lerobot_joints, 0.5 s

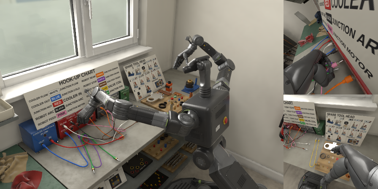R joints 143 72 -88 101 -58 95 -121, 396 -281 331, -27 55 -79, 94 -3 -34, 96, tips 15 -12 123, 21 106 124, 4 106 125, -13 107 122, -28 104 102. L joints 118 37 -119 64 -107 87 -62, 661 421 76, 17 0 -99, -1 -100 0, 0, tips 18 -38 106, 19 -53 108, 6 -45 63, -10 -42 56, -22 -42 51. Torso joints 170. Base. Camera -429 1182 974, 56 -69 -47, -77 -64 2
{"right_j1.pos": 143.2, "right_j2.pos": 71.8, "right_j3.pos": -88.2, "right_j4.pos": 101.2, "right_j5.pos": -58.1, "right_j6.pos": 95.1, "right_j7.pos": -121.2, "right_grip.pos": 100, "right_thumb_x.pos": 15.0, "right_thumb_y.pos": -12.0, "right_thumb_z.pos": 123.1, "right_index_x.pos": 21.1, "right_index_y.pos": 105.6, "right_index_z.pos": 124.2, "right_middle_x.pos": 4.0, "right_middle_y.pos": 106.3, "right_middle_z.pos": 125.3, "right_ring_x.pos": -12.5, "right_ring_y.pos": 106.7, "right_ring_z.pos": 121.6, "right_little_x.pos": -28.1, "right_little_y.pos": 104.4, "right_little_z.pos": 102.2, "left_j1.pos": 117.6, "left_j2.pos": 37.4, "left_j3.pos": -118.5, "left_j4.pos": 63.6, "left_j5.pos": -107.4, "left_j6.pos": 87.1, "left_j7.pos": -62.2, "left_grip.pos": 0, "left_thumb_x.pos": 17.8, "left_thumb_y.pos": -38.0, "left_thumb_z.pos": 105.8, "left_index_x.pos": 19.0, "left_index_y.pos": -53.2, "left_index_z.pos": 108.0, "left_middle_x.pos": 6.3, "left_middle_y.pos": -44.6, "left_middle_z.pos": 62.8, "left_ring_x.pos": -9.7, "left_ring_y.pos": -42.1, "left_ring_z.pos": 56.4, "left_little_x.pos": -22.0, "left_little_y.pos": -41.8, "left_little_z.pos": 51.2, "t1.pos": 169.9, "forward.pos": 0.0, "left.pos": 0.0, "turn_left.pos": 0.0}

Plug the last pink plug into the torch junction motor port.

{"right_j1.pos": 143.2, "right_j2.pos": 71.8, "right_j3.pos": -88.2, "right_j4.pos": 101.1, "right_j5.pos": -58.1, "right_j6.pos": 95.1, "right_j7.pos": -121.2, "right_grip.pos": 100, "right_thumb_x.pos": 14.9, "right_thumb_y.pos": -12.0, "right_thumb_z.pos": 123.1, "right_index_x.pos": 21.1, "right_index_y.pos": 105.6, "right_index_z.pos": 124.3, "right_middle_x.pos": 3.9, "right_middle_y.pos": 106.3, "right_middle_z.pos": 125.3, "right_ring_x.pos": -12.6, "right_ring_y.pos": 106.7, "right_ring_z.pos": 121.6, "right_little_x.pos": -28.2, "right_little_y.pos": 104.3, "right_little_z.pos": 102.2, "left_j1.pos": 116.9, "left_j2.pos": 36.1, "left_j3.pos": -118.4, "left_j4.pos": 61.0, "left_j5.pos": -107.4, "left_j6.pos": 86.7, "left_j7.pos": -62.7, "left_grip.pos": 0, "left_thumb_x.pos": 21.8, "left_thumb_y.pos": -62.7, "left_thumb_z.pos": 87.4, "left_index_x.pos": 25.0, "left_index_y.pos": -29.1, "left_index_z.pos": 87.5, "left_middle_x.pos": 6.3, "left_middle_y.pos": -44.7, "left_middle_z.pos": 62.8, "left_ring_x.pos": -9.8, "left_ring_y.pos": -42.3, "left_ring_z.pos": 56.3, "left_little_x.pos": -21.7, "left_little_y.pos": -41.8, "left_little_z.pos": 51.1, "t1.pos": 169.9, "forward.pos": 0.1, "left.pos": 0.0, "turn_left.pos": 0.0}
